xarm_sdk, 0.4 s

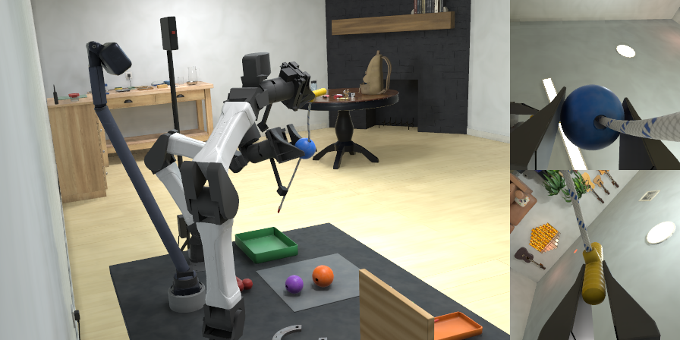R 361 -4 532, 90 44 7, -40 74 53, 17. L 373 82 363, 63 -70 33, 75 66 -2, 59. Camera -27 -1391 704, 16 96 -24, 98 -18 -6
right.set_servo_cartesian([360.9, -4.2, 532.4, 82.8, 57.6, 110.0])
right.set_gripper_position(190)
left.set_servo_cartesian([373.4, 82.0, 363.4, -4.2, 70.4, -52.8])
left.set_gripper_position(667)

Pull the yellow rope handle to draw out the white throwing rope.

right.set_servo_cartesian([315.7, -54.8, 602.5, 53.6, 63.9, 82.7])
right.set_gripper_position(76)
left.set_servo_cartesian([374.5, 78.0, 343.0, -5.4, 72.1, -55.0])
left.set_gripper_position(553)
